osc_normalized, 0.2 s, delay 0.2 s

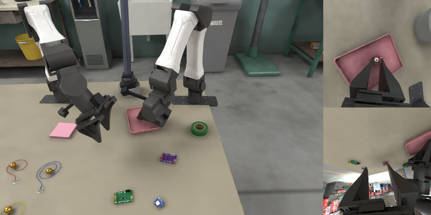R 388 -12 100, 12 56 -82, -98 21 1, 53. L 200 76 23, -33 -36 -87, -92 34 21, 21. Camera 875 205 564, -80 -5 -60, -5 100 -2

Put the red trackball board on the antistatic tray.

[0.000, 0.000, 0.000, 0.000, 0.000, 0.000, -0.41, 0.000, 0.000, 0.000, 0.002, 0.004, -0.001, 0.07]
